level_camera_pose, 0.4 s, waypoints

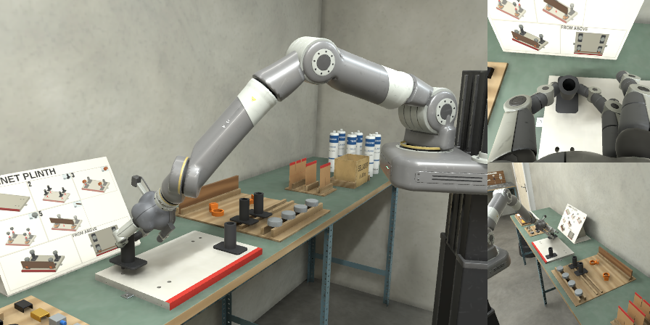R -290 431 1106, -60 69 40, 56 0 83, 27, tips 0 -27 175, 30 94 177, 0 24 177, -30 94 176. Base. Camera 535, 0 20 98, 100 -1 0
R428608527440569540556500583027t500500500i500500500m500500500r500500500 B500500500

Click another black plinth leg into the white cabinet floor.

R427609527441570541557499582013t500533485m500451471
